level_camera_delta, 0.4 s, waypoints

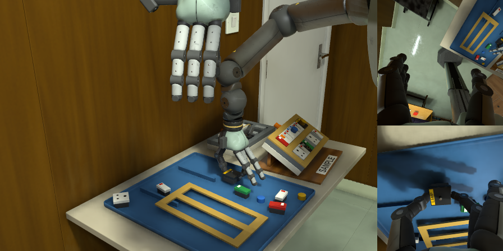R 124 556 1059, 0 100 0, 74 0 -67, 39, tips 0 -28 144, 23 95 135, 0 28 146, -23 96 135. L 22 141 583, 0 100 0, 28 0 96, 126, tips 0 76 145, 23 -74 147, 0 -74 147, -23 -74 147. Base. Camera 598, -1 35 94, 100 2 0

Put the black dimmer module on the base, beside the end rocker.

R501454549500499500485t500520494i500490507m500471490r500488507 L500500500 B500500500
